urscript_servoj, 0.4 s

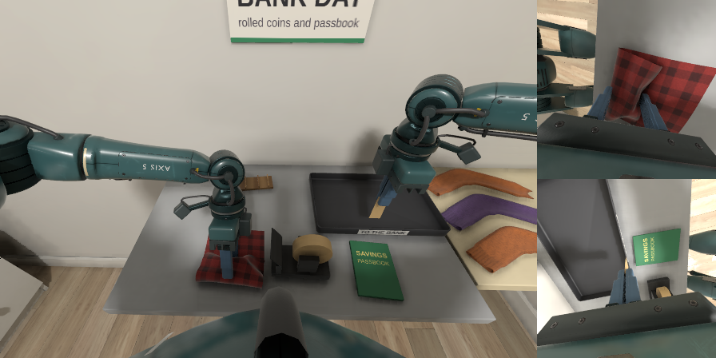R joints 109 51 -111 110 -81 81 -34, 432 -223 917, 0 0 -100, -100 0 0, 1. L joints 87 30 -107 104 -75 80 -20, 336 92 808, -39 0 -92, 92 -2 -39, 49. Torso joints 336. Base. Camera 111 3 1268, 73 3 -69, 4 -100 0
servoj([1.8969, 0.8867, -1.9324, 1.9169, -1.4122, 1.4105, -0.5902]) # right
rq_move(252) # right
servoj([1.5143, 0.5160, -1.8623, 1.8144, -1.3076, 1.3897, -0.3550]) # left
rq_move(141) # left
set_torso([0.336])
set_base([0.000, 0.000, 0.0000])

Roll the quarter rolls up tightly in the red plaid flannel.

servoj([1.8968, 0.8864, -1.9323, 1.9164, -1.4120, 1.4108, -0.5918]) # right
rq_move(255) # right
servoj([1.4909, 0.4828, -1.8454, 1.6901, -1.2369, 1.4466, -0.4460]) # left
rq_move(163) # left
set_base([0.000, 0.000, -0.0001])
